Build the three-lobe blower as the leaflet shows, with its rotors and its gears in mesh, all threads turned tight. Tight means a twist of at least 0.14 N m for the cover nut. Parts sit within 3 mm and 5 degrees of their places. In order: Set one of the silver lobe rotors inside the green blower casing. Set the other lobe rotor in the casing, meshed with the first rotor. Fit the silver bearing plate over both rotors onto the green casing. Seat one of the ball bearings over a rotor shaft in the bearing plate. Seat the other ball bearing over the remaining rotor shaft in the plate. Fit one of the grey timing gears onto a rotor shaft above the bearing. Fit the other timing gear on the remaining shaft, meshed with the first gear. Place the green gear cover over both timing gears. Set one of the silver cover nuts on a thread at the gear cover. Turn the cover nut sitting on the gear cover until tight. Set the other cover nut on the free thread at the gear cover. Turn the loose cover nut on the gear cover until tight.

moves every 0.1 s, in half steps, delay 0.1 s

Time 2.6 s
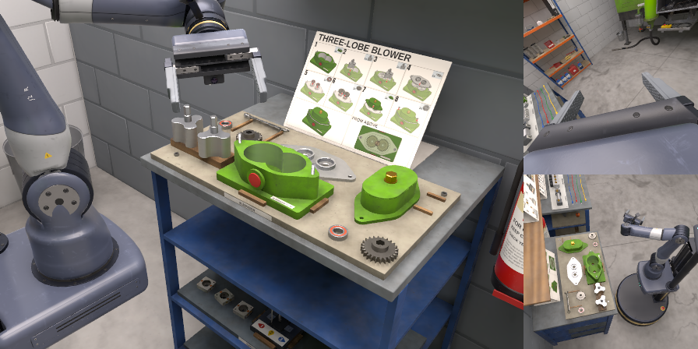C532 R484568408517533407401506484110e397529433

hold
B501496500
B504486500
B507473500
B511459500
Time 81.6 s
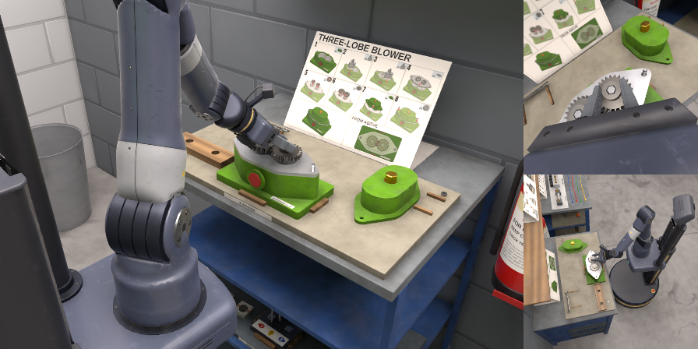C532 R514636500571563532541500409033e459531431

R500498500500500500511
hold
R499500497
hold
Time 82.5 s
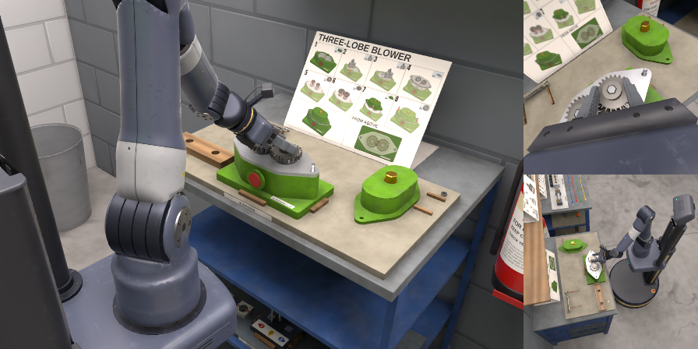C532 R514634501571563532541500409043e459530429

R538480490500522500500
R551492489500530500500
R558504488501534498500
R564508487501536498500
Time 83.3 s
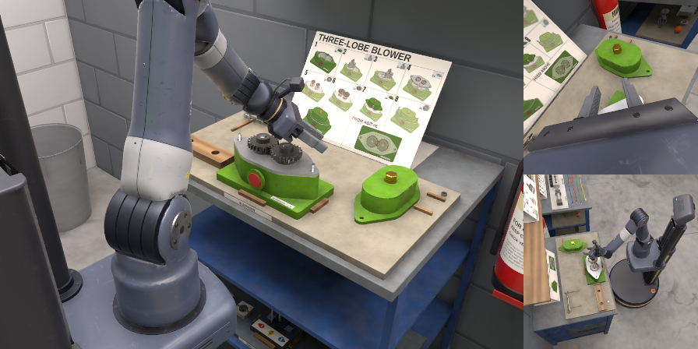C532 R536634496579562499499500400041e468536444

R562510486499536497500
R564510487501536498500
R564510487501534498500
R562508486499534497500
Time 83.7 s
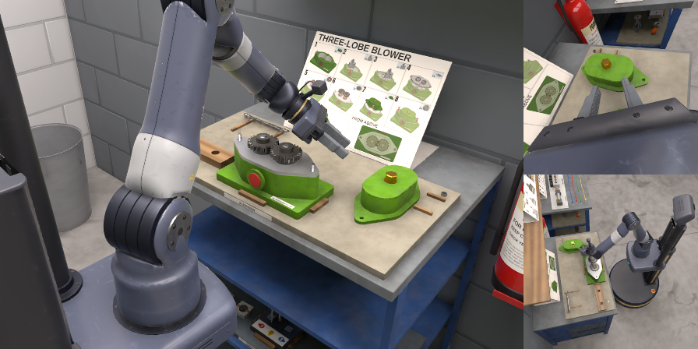C532 R550636494576561477471500404041e477543453

R562508486498534499500
R564510487498536499500
R564510487499536497500
R562512486501534498500
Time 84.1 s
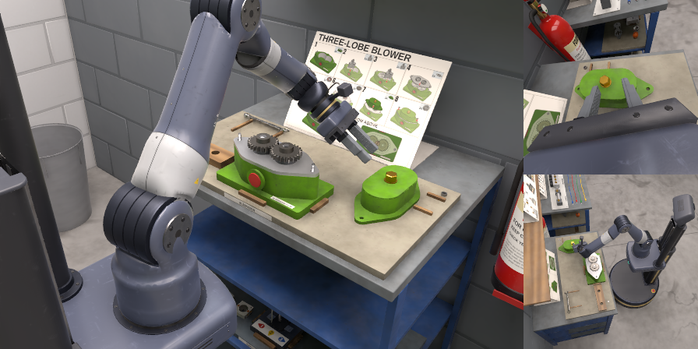C532 R564638491568560457447499415041e488552461

R557516487500530500500
R536520491498520499500
R514522497
R501510498501500498500
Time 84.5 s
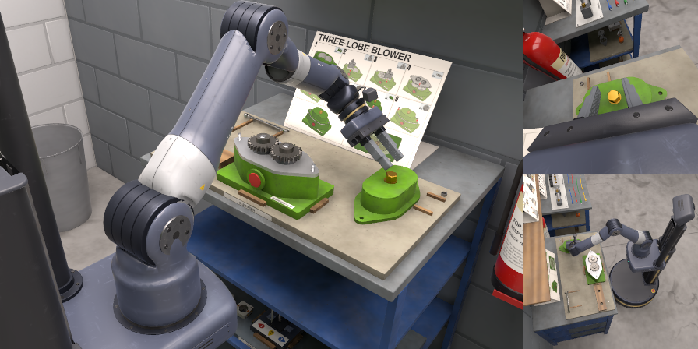C532 R574642489559560445432499426041e495560465

hold
hold
hold
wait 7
R499506497500502500500
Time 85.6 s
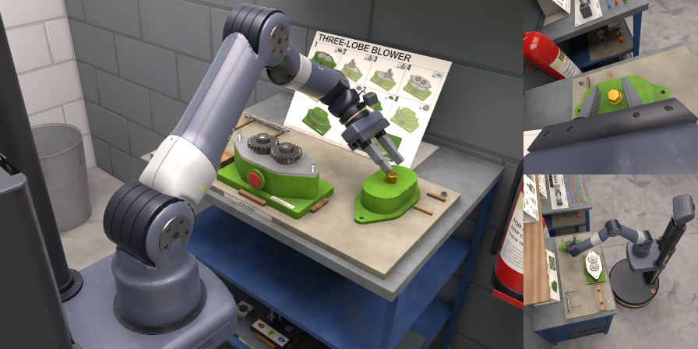C532 R574644489559559445432500426041e496561465

R499516497
R502522497501502498500
R502524497
R501522498
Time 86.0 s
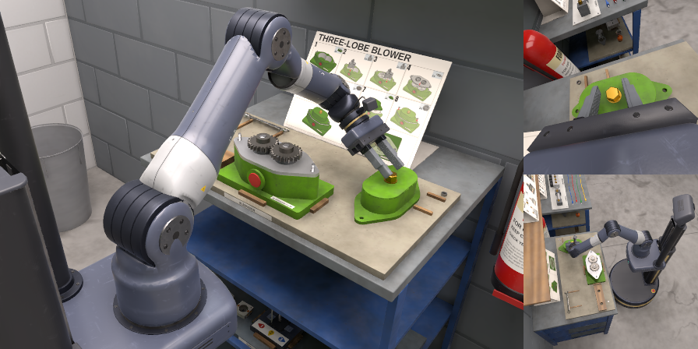C532 R574648489559559445431500427041e497563467

R498518499
R498508499
hold
hold
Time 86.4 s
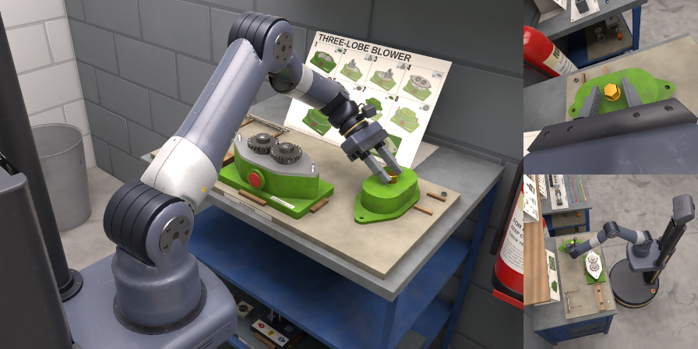C532 R574651489559559445431500427041e498565467

R499498497500500500460
hold
hold
hold
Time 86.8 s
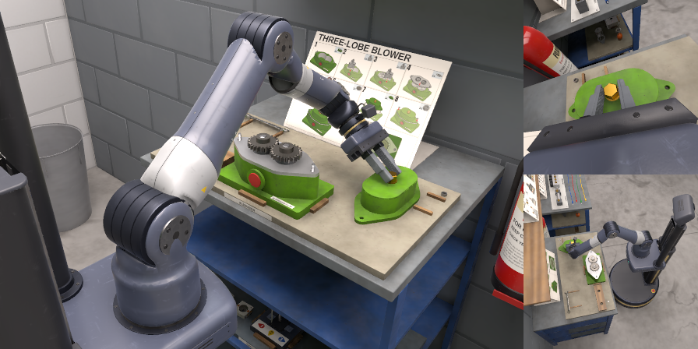C532 R574651489559559445431500427024e498565467

hold
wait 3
R499486497
R497472498500498500500
R482452503500488500500
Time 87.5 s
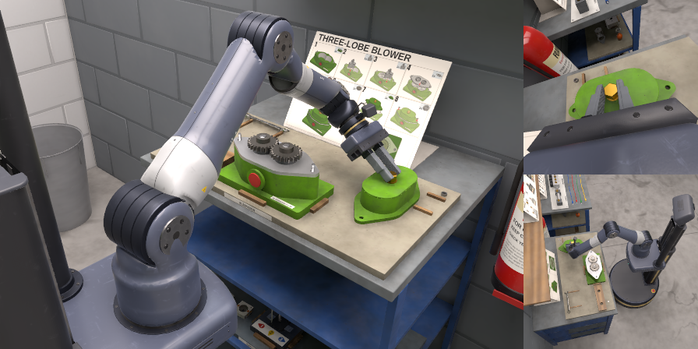C532 R574649489559559445432500427024e497563467

R463440508499476497500
R449436511499466497500
R446442512500464500500
R448446513500466500500
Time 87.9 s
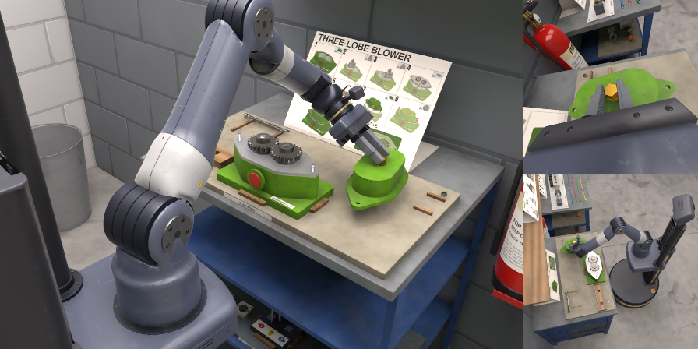C532 R565637492570559460450500413024e486550459

R448448513500466500500
R446448512500462500500
R444448511500462500500
R446448512498464499500
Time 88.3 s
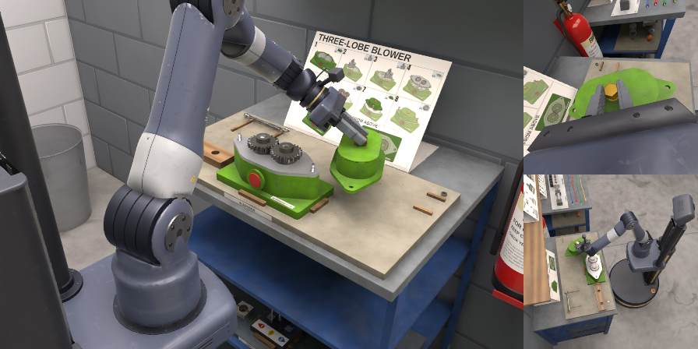C532 R555627495577560479473500404024e477541450

R445448514498464499500
R445448514500464500500
R446450512503464499500
R446450512501462498500
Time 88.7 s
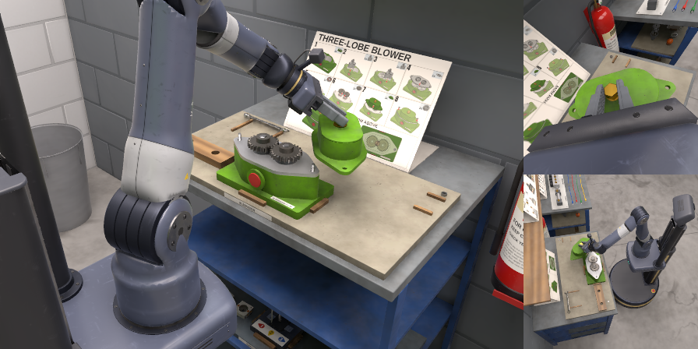C532 R543617498580560500500500400024e467533437

R444450511500464500500
R446450512500464500500
R446450512500464500500
R446452512500462500500
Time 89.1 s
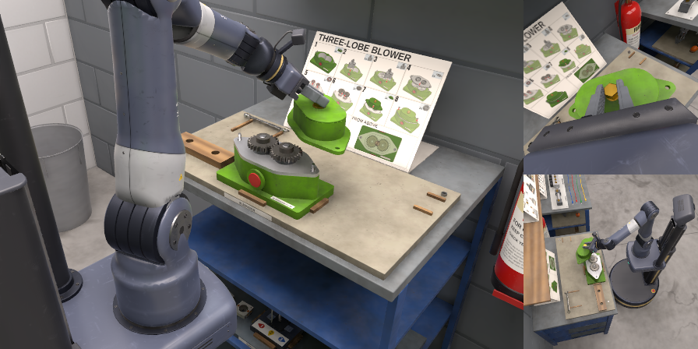C532 R529606502576560526532500405024e457529418

R446456512501462498500
R446464512501464498500
R444474511500464500500
R446490512500464500500
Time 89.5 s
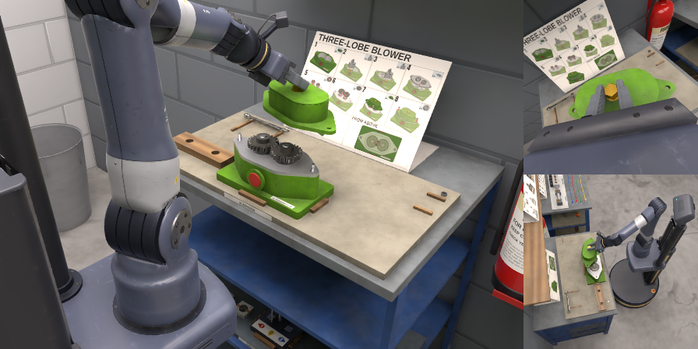C532 R517599505565560546557500418024e452528405

R449510511500464500500
R462534510500472500500
R476550505500484500500
R487556502500492500500
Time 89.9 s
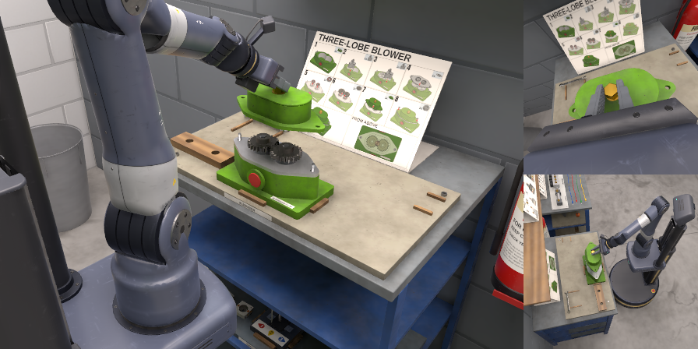C532 R509605507555560558573500431024e451528403

R495552501
R498542499
R499530497
R499514497
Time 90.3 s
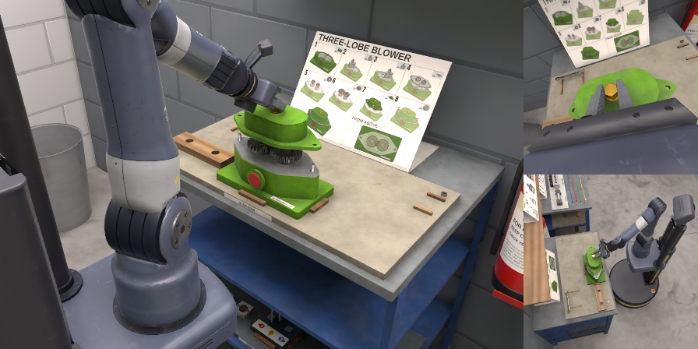C532 R508615507554560559574501432024e453528409

hold
R499498497
hold
hold
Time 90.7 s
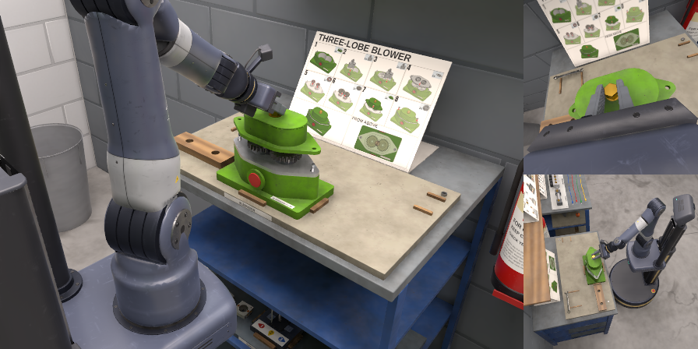C532 R508616507554561559574500432024e454528410

R499494497503498499500
hold
hold
hold
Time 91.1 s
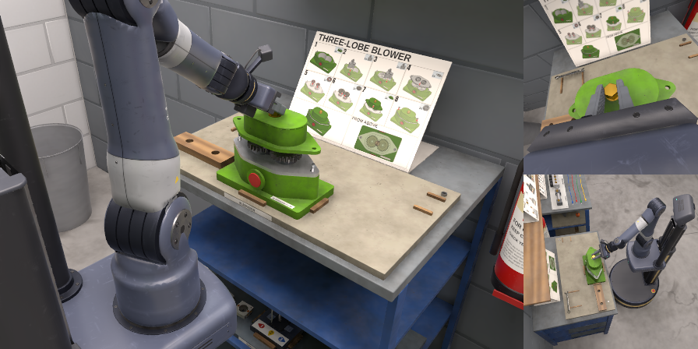C532 R508616507553560560574501433024e453528409

hold
hold
hold
R501496498
R504496498
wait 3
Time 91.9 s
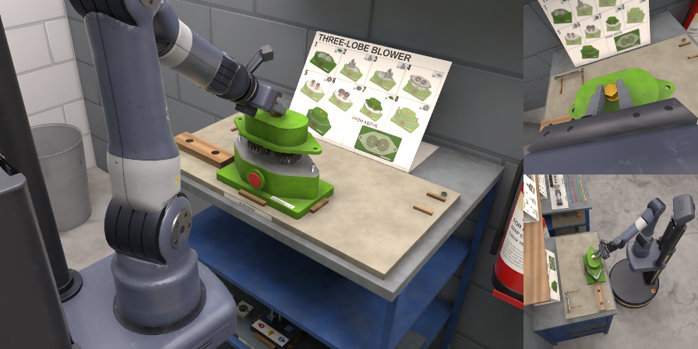C532 R508616507553560560574501433024e453528409

R499502497
R499510497
R499518497
R499522497
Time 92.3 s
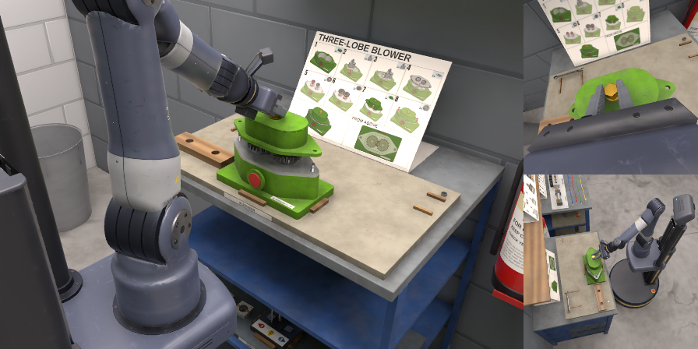C532 R508618507553560560574501433024e454528411

R499524497
R499524497
R499518497
R499514497
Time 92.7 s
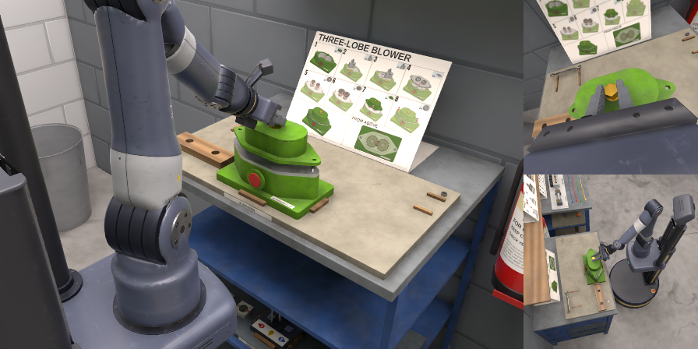C532 R508624507553560560574501433024e455528415

R499512497
R501514498
R499512497
R499510497
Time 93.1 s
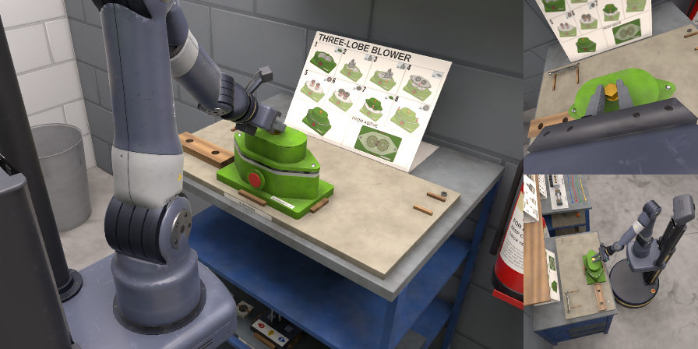C532 R508628507553560560574501433024e457529419

hold
hold
hold
R501502498499500502512
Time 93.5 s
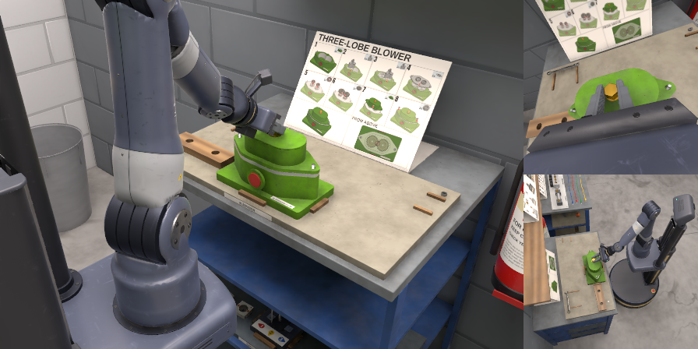C532 R508628507553560560574501433024e457529420

hold
hold
hold
hold
hold
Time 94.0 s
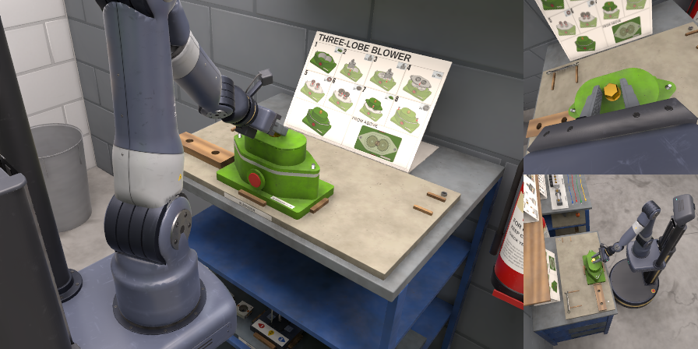C532 R508628507553560560574501433036e457529420

hold
hold
R501502498
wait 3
R501486498
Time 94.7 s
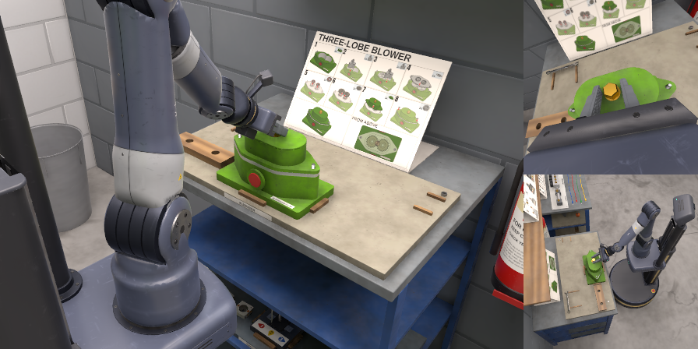C532 R508629507553560560574501433036e457529420

R504472498500502500485
R522462494499506502500
R546462493496510502500
R581486485495518501500
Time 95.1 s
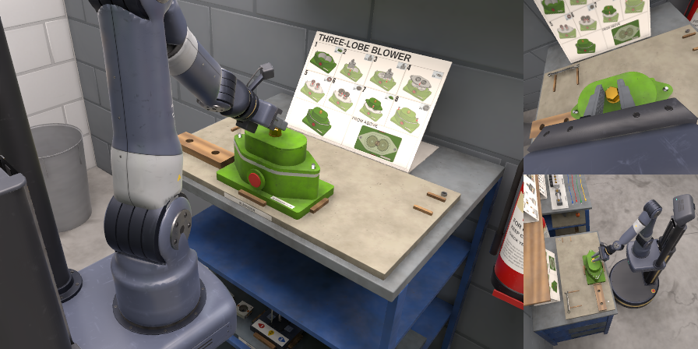C532 R509624507553561559574502432023e456528416

R594520486494520506500
R603536487493520508500
R601536486494520506500
R601536486494518506500
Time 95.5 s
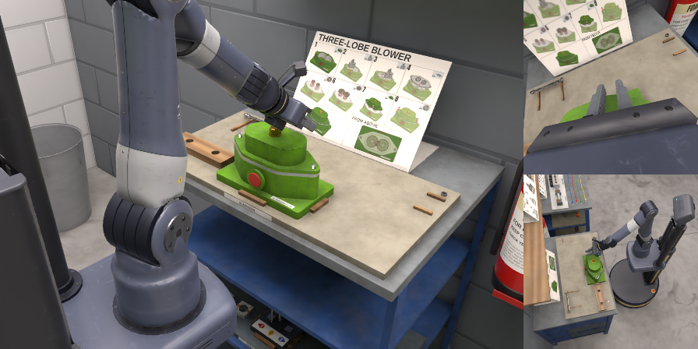C532 R531627504558566547562501422021e464530426

R601538486494518506500
R601536486493516508500
R599534487495516509500
R601536486496516507500
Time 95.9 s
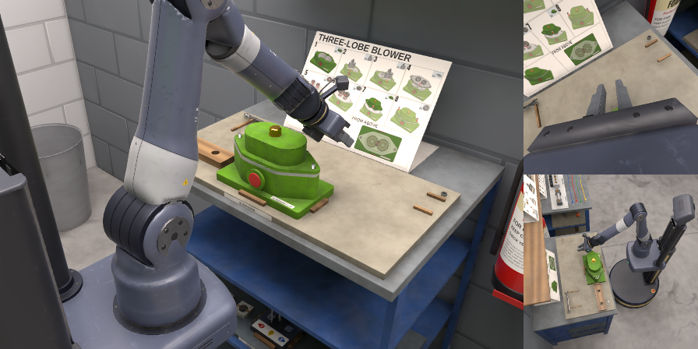C532 R550634502560571538553501415021e474534433

R599536487496514507500
R600536488495512509500
R599534487496512507500
R599534487496512507500
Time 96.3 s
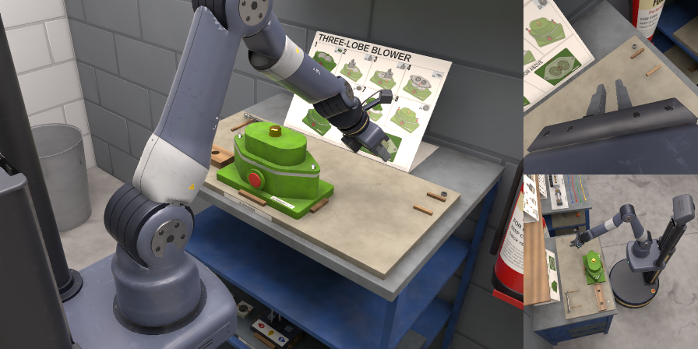C532 R572643499559575529544501410021e489541440

R598534488496510507500
R598534488496510507500
R593534488498508508500
R589532488498508508500
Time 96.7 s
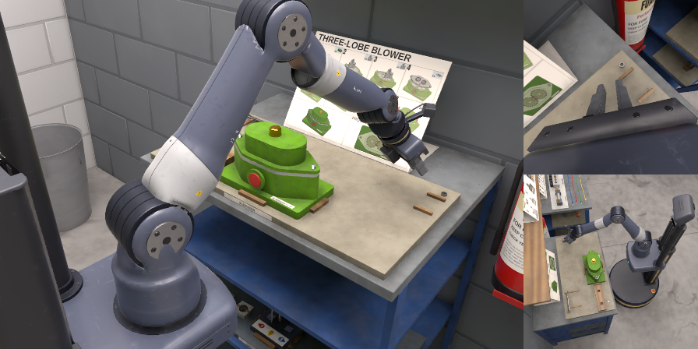C532 R596652497556580521535500406021e508556446

R579532489496506507500
R545530494498504503500
R518526497
R503512499
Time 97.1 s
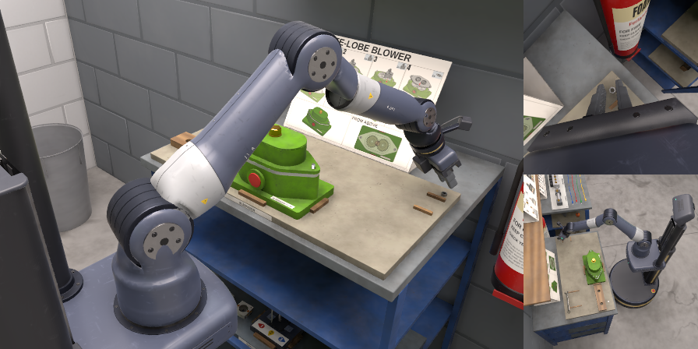C532 R609659495552583518532500405021e516565447

hold
hold
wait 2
R497498498
R496498500
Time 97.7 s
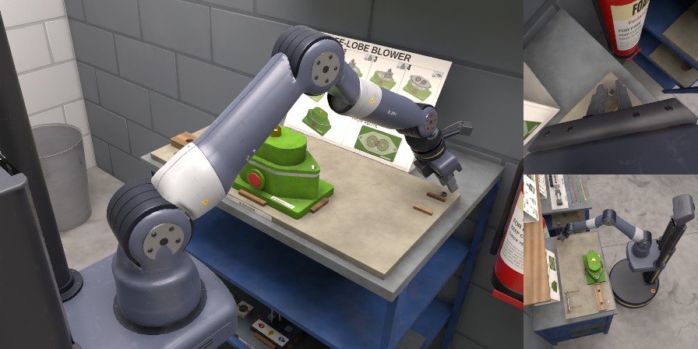C532 R610661495553583518532500405021e517566448

hold
R498498499
hold
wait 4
R499508502501500498500
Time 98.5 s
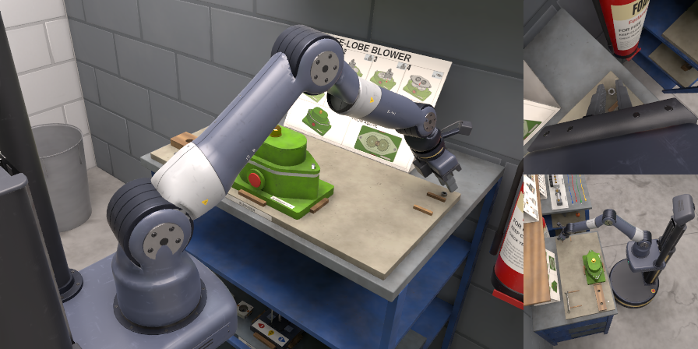C532 R609660495553583518532500405021e516566448

R497516505502500497500
R497522505
R500520500
R501512498
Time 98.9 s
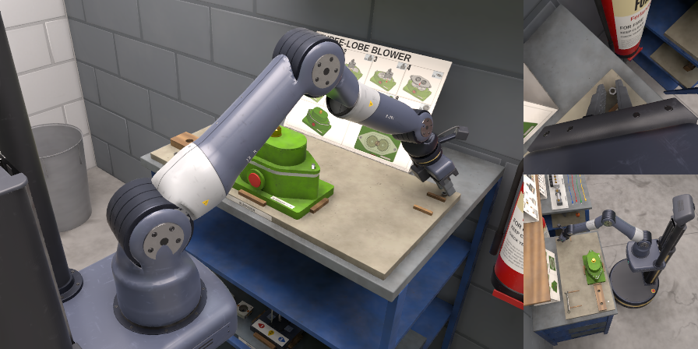C532 R609664496554582518532500405021e517567449

hold
hold
R498498499500500500479
hold
hold
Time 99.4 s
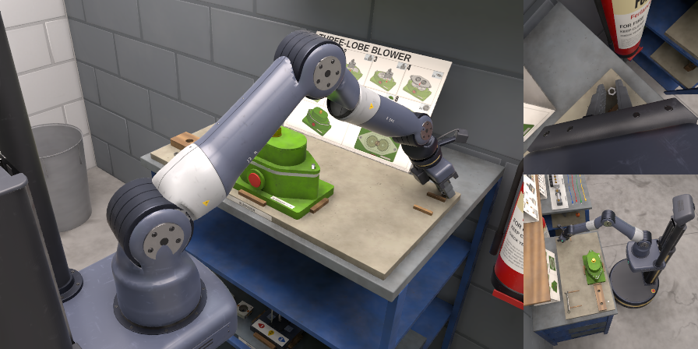C532 R609665496554582518532500405016e518568449

hold
hold
hold
R498484499
R493470500
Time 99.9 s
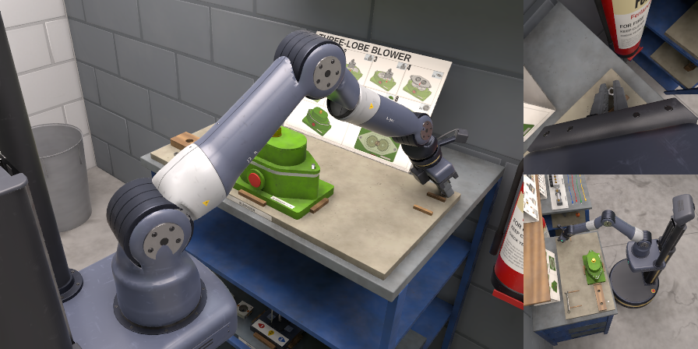C532 R609665496554582518532500405012e518568449

R466460506500498500500
R436458513500496500500
R413456518500494500500
R403460522500490500500
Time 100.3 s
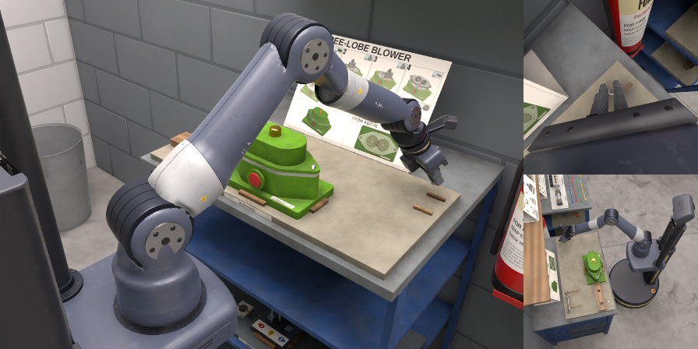C532 R598656499554582520534500406012e508558448

R401462522500490500500
R401462522499490502500
R396462522499490502500
R398462523500488500500
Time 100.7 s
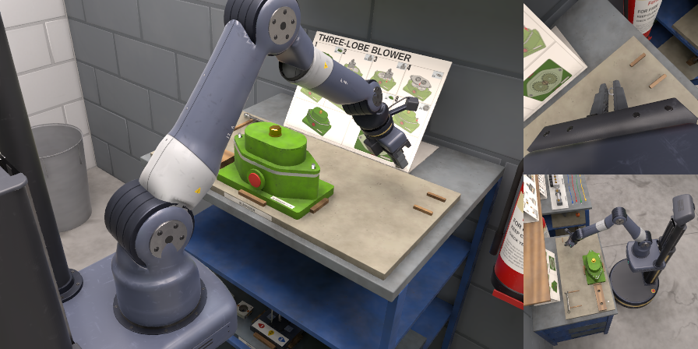C532 R576647504552582524541500409012e495547446

R398462523502488501500
R399462521501488503500
R399462521499486502500
R398460523500484500500
